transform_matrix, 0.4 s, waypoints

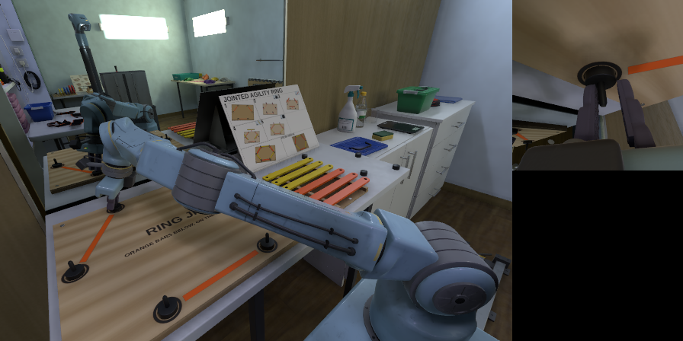R 716 361 42, 18 30 -94, -86 52 1, 19. Base. Camera 25 400 399, 70 -56 -44, -63 -77 -3
matrix: -0.487 -0.855 0.175 0.716 -0.801 0.518 0.301 0.361 -0.348 0.006 -0.937 0.042; gripper: 0.019
base: 0.000 0.000 0.000

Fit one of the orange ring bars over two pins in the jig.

matrix: -0.488 -0.855 0.174 0.718 -0.801 0.518 0.301 0.356 -0.347 0.007 -0.938 0.073; gripper: 0.033
